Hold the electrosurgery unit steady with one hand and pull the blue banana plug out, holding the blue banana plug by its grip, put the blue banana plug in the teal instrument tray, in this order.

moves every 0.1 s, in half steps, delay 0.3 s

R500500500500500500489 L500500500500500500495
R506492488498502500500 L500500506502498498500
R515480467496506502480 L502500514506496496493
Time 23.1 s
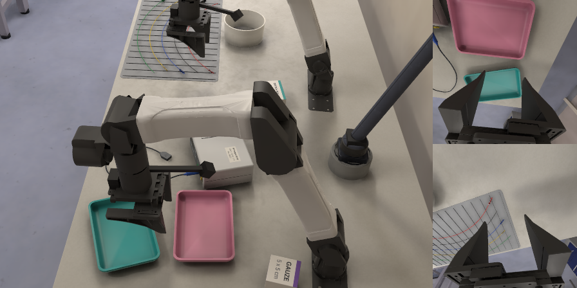C544 R492706550502600499488499401075 L475707405501600501489501401075

R522470435492512506500 L505502528510494494500
R529464399488516510490 L505502544514490492495
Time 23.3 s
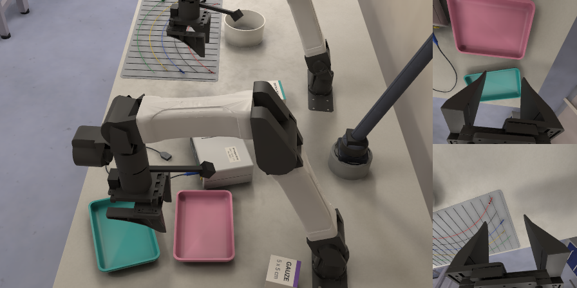C544 R492706550502600498488499401065 L475707405501600501489501401070

R531460365484522513500 L504506562520488491500
R531462345480526513489 L501508580526486491495
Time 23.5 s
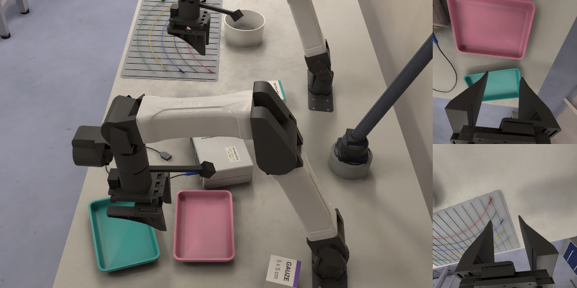C544 R492705549502600498487499401053 L475707405502600502489502401064

R530468337478532511500 L505514592530484489500
R532476335478534509489 L509520598532482487494
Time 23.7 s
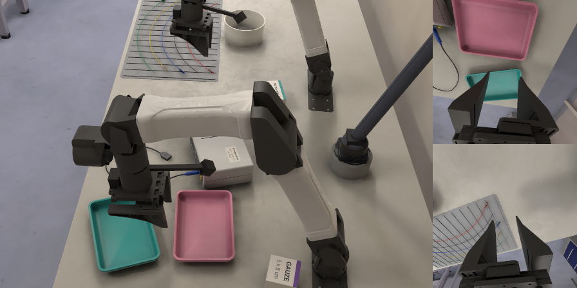C544 R495703543501600497485497401043 L476707407502600504491504401059

R536480333478536509500 L511522600532482485500
R536484333478538509490 L513526598532480485495
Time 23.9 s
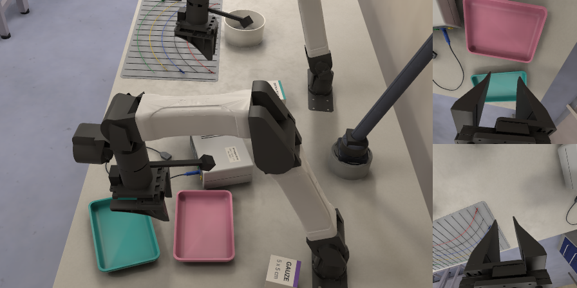C544 R497701532497600493483493402032 L476708412504600509493509401054

R534488335478540509500 L515532596533480483500
R533494339478540509489 L515534596533480483495
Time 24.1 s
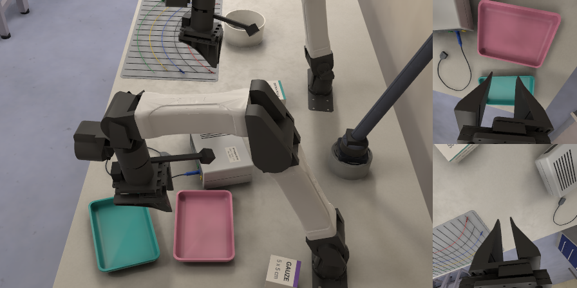C544 R500700520496599489478489403021 L477708418505599515497516401048

R527504343480542509500 L511536594533480483500
R525518341482542509500 L509538594534480485500
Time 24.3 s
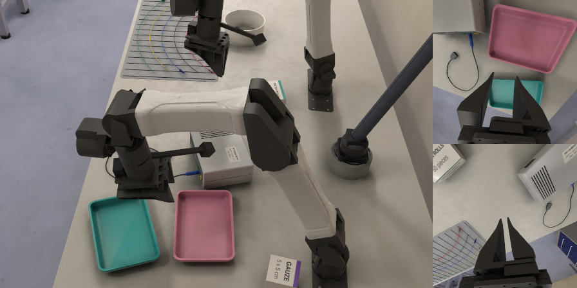C544 R504699509494599486473485405011 L478709424507597522500522402043

R523532341484542507500 L509542590534480487500
R519546343486542506500 L509546584532482487500
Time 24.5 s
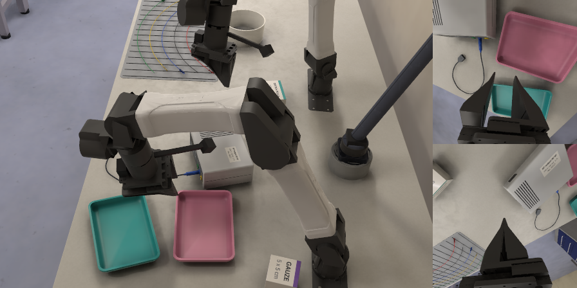C544 R507699497491598483468481407000 L479711429509595529505528404038

R513556355486540506500 L505546574530482489500
R506566370488538504500 L498542564528484491500
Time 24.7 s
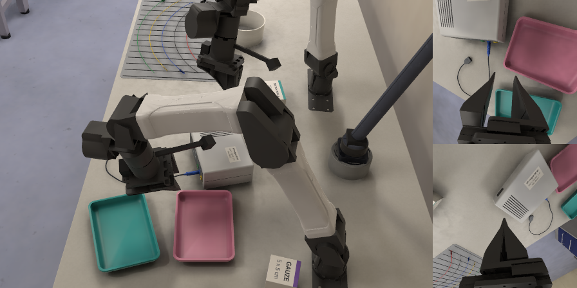C544 R510700486490597480462478410000 L480713435511593535509534407038

R500566396490534504500 L496536552524486493500
R493556422492530504500 L495530540518490493500
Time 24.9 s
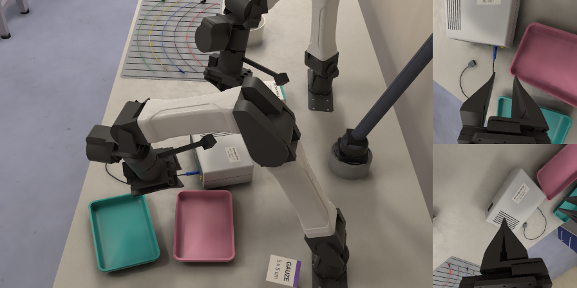C544 R514702475487596477457474414000 L481716439512590541514540409038

R488540448 L497524530
L499516522510496496500
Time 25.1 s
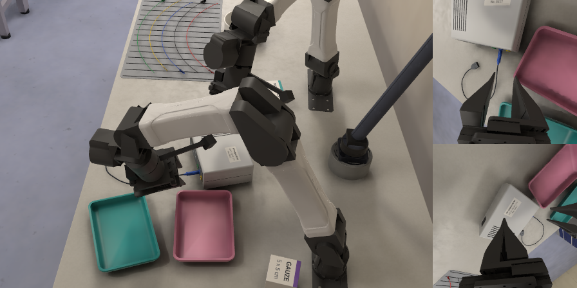C544 R516707465485596476452472417000 L482718443512588547518544412038

R487520484498512504500
hold
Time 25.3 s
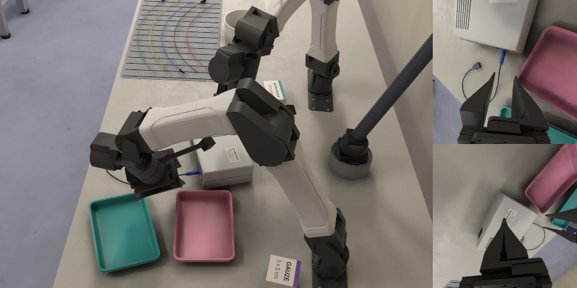C544 R516710460484595475448470420000 L481720445512586550520547414038

L506512512504498494497
R492526498502506500500 L509506516504500498500
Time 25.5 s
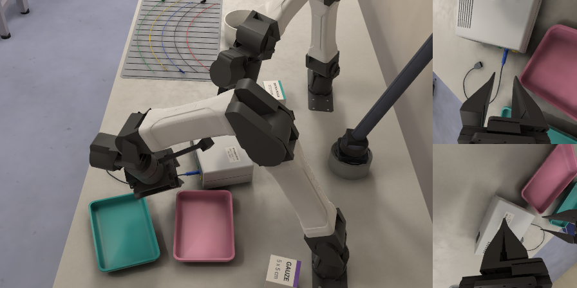C544 R515711458481595473445468423000 L480720446511585551521549415038

R482538499500508500500 L513500524506500502497
R478550499 L519500531508502506500
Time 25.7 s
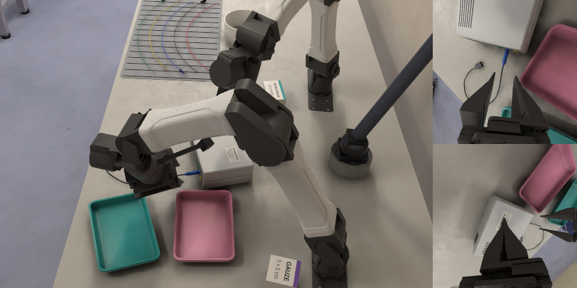C544 R514711457480594473444467424000 L480720446511585552521549415036

R478560501502504500500 L523502539508504508497
R492568514510502494500 L523500543510504512500
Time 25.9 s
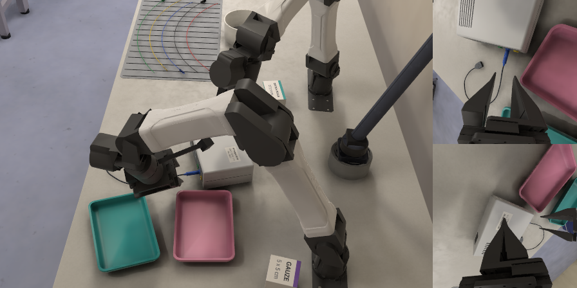C544 R514711457480594473444466424000 L480721446510585552521549416032

R513576536520500487500 L518500545510502514500
R540584557529498479500 L513502542510502514500
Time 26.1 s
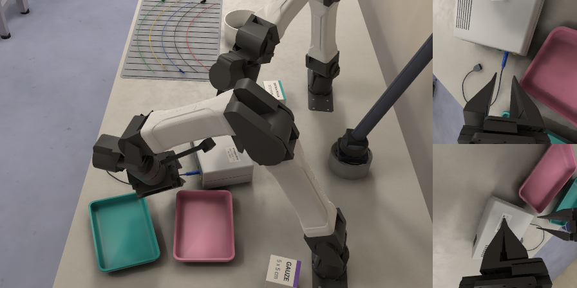C544 R513713457479594473443466425000 L482723448511585552521549415029

R565598576539494469500 L507506536510500512500
R589614597551492460500 L503506528510500510500
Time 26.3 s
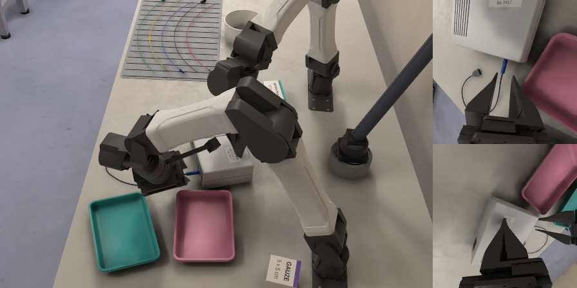C544 R513717457480595474443468425000 L484724450511584552519550415029

R612628618560490450500 L501506522
R620632626564488446500 L499500518
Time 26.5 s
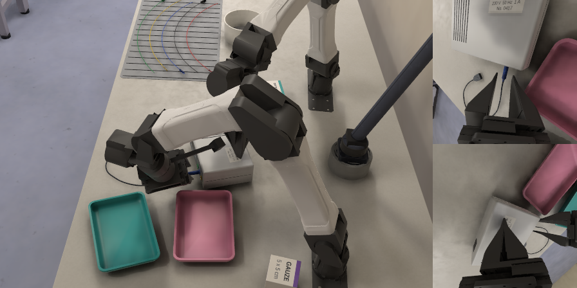C544 R513717457481595474443468425000 L486725452510584553517551416029

R616632626
R616630624564490448500
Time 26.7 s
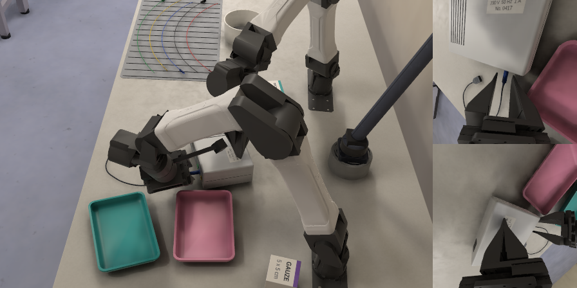C544 R513718457481595474443468424000 L487727453509584554516552416029

hold
L504488512506500502478
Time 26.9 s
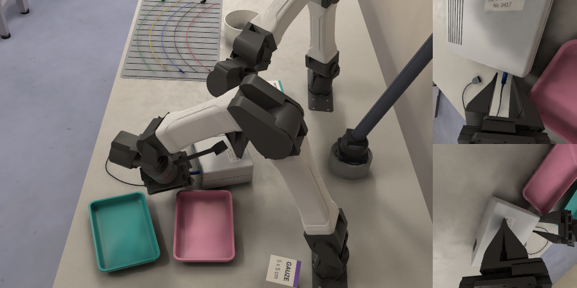C544 R514718458482595475443469424000 L486728454508584554516553416029

R612626622
R610626624
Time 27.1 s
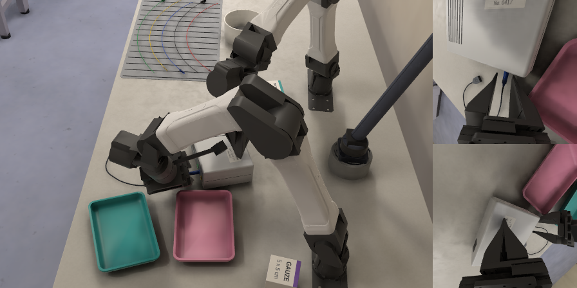C544 R514718458482595475443469424000 L486728454507583555516553417029

R619630632568490446500 L486486510504500508500
R631636642574488441500 L456486507505496522500
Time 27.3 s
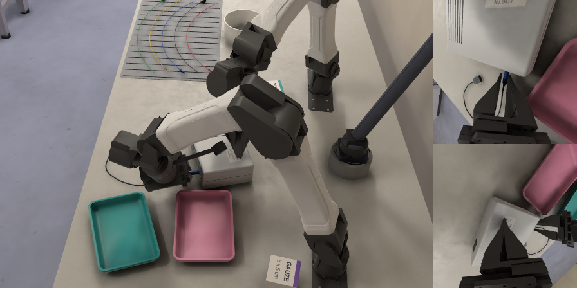C544 R514718458482595475443469424000 L486728454507584555516553417008

R635638647576488439500 L424482505505492536497
R637638647 L390476502506490548500
L364470501504486560500
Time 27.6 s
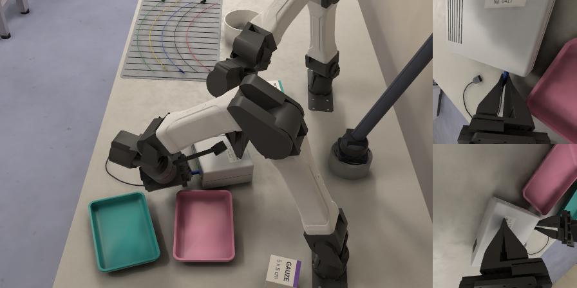C544 R514718458482595475443469424000 L486728454507584555515553417008

L338464498504484570500
L316460494505482578500
L296456491503480582500
L285456485503480584500
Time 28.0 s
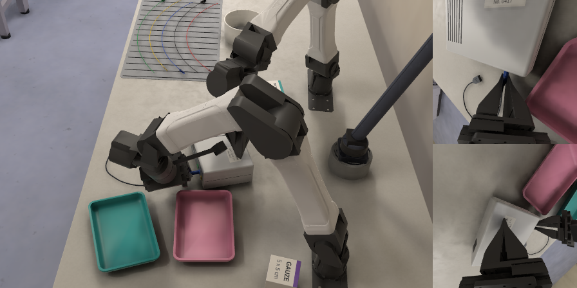C544 R514719458482595475443469424000 L485728453506584554516553416008

L281458483
L287460483
hold
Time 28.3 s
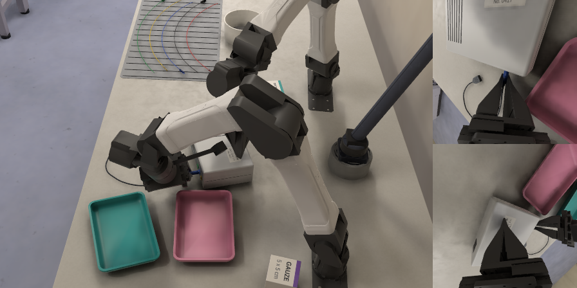C544 R514719458482595475443469424000 L484728453505584554515552416008

hold
hold
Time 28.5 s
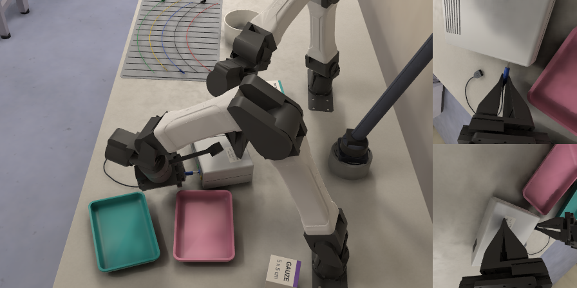C544 R514719458482595475443469424000 L476727452495585553512553416008

L490518496
hold
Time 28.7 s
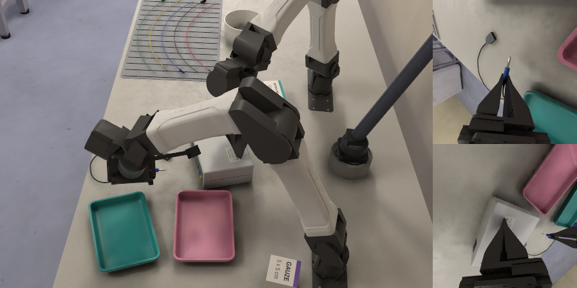C544 R514719458482595475443469424000 L459721451473579555504558419008

hold
R623626634568488446500 L492506488492504500500
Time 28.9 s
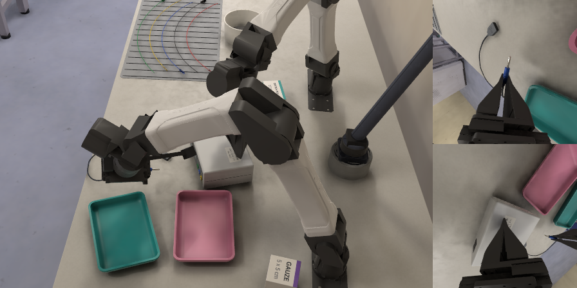C544 R514719458482595475443469424000 L457721451471578555503558419008

R602610611558490454500 L493492472486512498500
R579592587547492464500 L490484452478522497500
R554572562535496475500 L490480428472530495500
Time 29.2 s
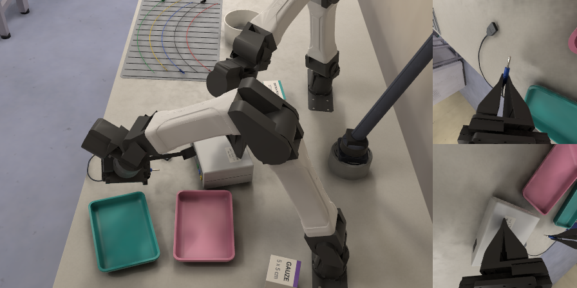C544 R514719458482595475443469424000 L457722451471579555503558419008

R535538543524496485500 L491490404466536493500
R521498531514498494500 L500506388460542489500
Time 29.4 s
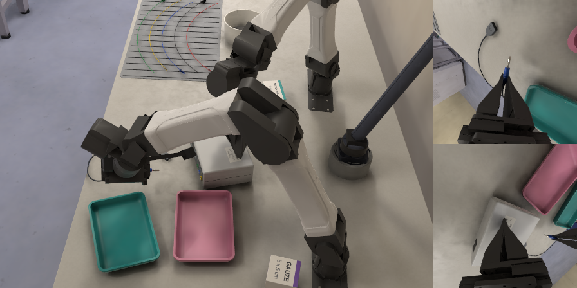C544 R514719458482595475443469424000 L457721450472579554502557418008

R517454533506498498500 L512524384455546484500
R522410547502496500500 L518532385455548482500
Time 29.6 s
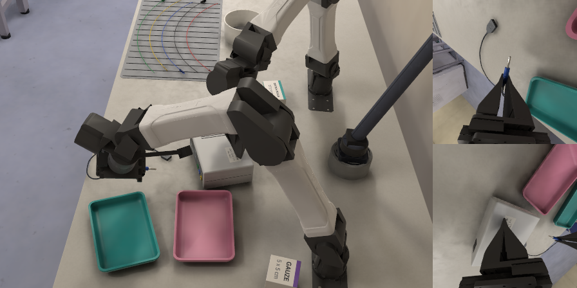C544 R514718458482595474443468424000 L455718448473580553496554416008

R533392573500496500500 L520538387455550482500
R539394595498496502500 L518540387455550484500
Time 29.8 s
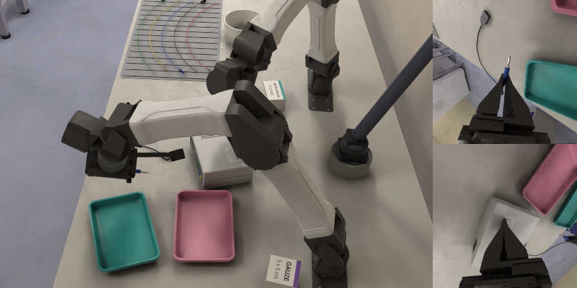C544 R514718457481595474443468424000 L451715442475583549490548413008

R542418617498498500500 L514546389457550485500
R553458632 L511552398457550485500
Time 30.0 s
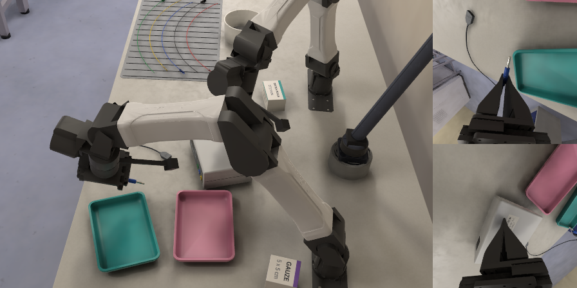C544 R515716460483595476442470424000 L450716435480588543482540410008

R561494638 L511556416460550487500
R560508628 L510558438460548489500
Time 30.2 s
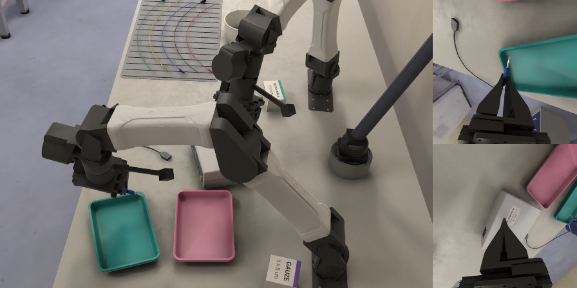C544 R516707465481595474443468424000 L450718428486592537474532409008

R550504604 L509552458466544491500
R541500579 L501542472472536495500
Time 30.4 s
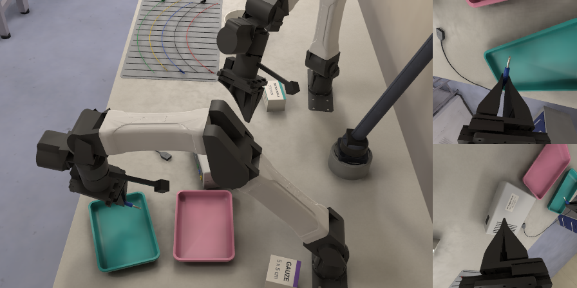C544 R518700473478593472443464426000 L450720422491595530465525410008

R532498551 L496530486480526499500
L496520494486518500500
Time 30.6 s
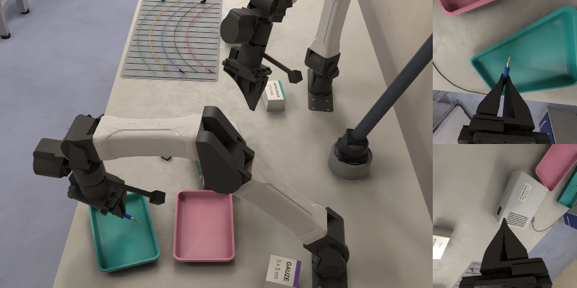C544 R521701483480595475442468425000 L450724417496597522456518412008

hold
hold
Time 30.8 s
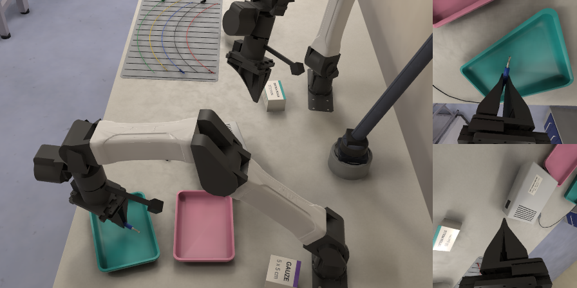C544 R523701490481595475441469425000 L451728414500599516449513415008

L498514496
L500522498
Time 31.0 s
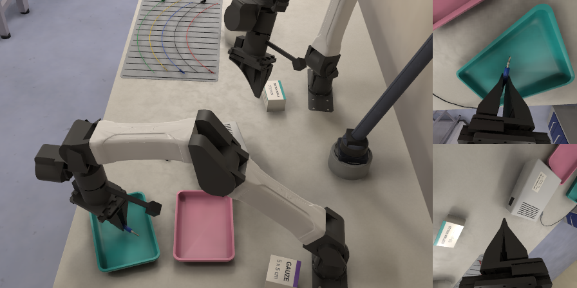C544 R525701493481595475442469424000 L451729414500599512445510417008

L504532500496504498508
L504534500
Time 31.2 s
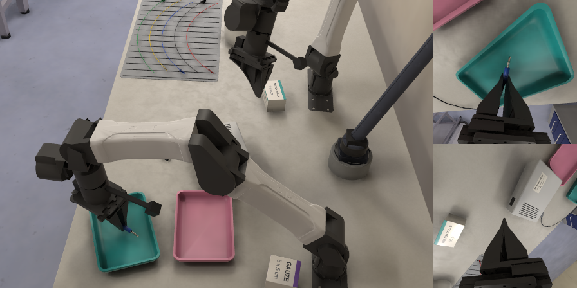C544 R525701493482595475443469424000 L450729414500599511444509417008

hold
hold
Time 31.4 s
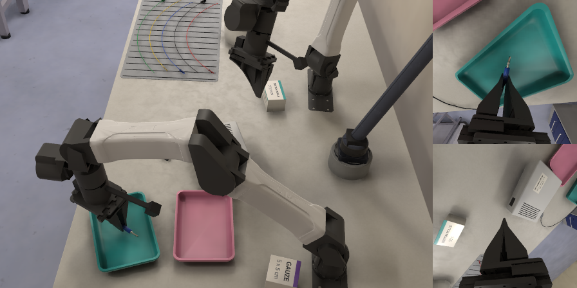C544 R525701493482595475443469424000 L450729414500599511444509418008

L498508500
L500470500498504506500
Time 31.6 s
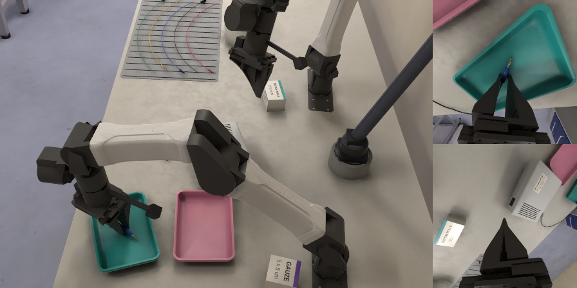C544 R525701493482595475444469423000 L451731414501599511444509418016

L502426500500504512500
L516392497
